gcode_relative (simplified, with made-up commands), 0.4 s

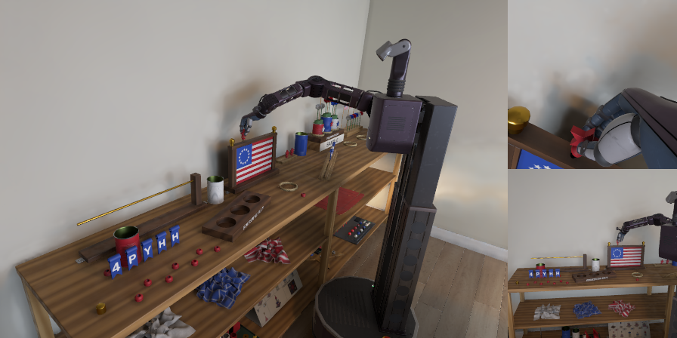R 687 -103 284, 22 16 -96, 81 -58 9, 6, tips 13 30 105, 18 48 106, 3 49 105, -10 44 102, -23 45 92. Base. Camera 391 1397 701, 15 -92 -37, -98 -17 3

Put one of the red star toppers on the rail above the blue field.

G91 G1 X0.0 Y0.9 Z-3.7 A0.0 B0.0 C0.0 S0.0
M100 (thumb) -0.5 -2.3 1.0
